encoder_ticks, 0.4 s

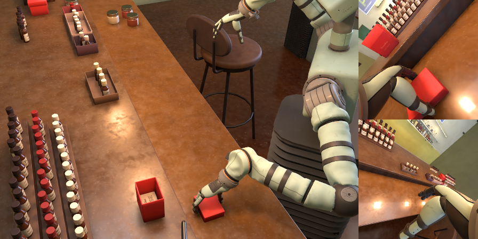R joints 133 34 -76 97 -124 112 -124, 398 75 358, 0 0 -100, 100 0 0, 81, tips 13 -10 103, 18 89 104, 3 90 105. L joints -35 61 30 127 61 -85 84, 284 540 20, 0 1 -100, -71 -70 -1, 73, tips 12 2 105, 17 -82 105, 3 -86 105. Torso joints 268. Camera 85 1223 986, 31 -69 -65, -92 -40 0
3558,2435,1186,3149,642,3317,633,81,13,-10,103,18,89,104,3,90,105,1645,2740,2388,3497,2742,1080,3009,73,12,2,105,17,-82,105,3,-86,105,268

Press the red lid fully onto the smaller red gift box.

3558,2435,1186,3150,642,3317,633,81,13,-10,103,18,89,104,3,90,105,1645,2740,2388,3497,2742,1080,3009,69,12,3,105,17,-80,105,3,-78,105,268
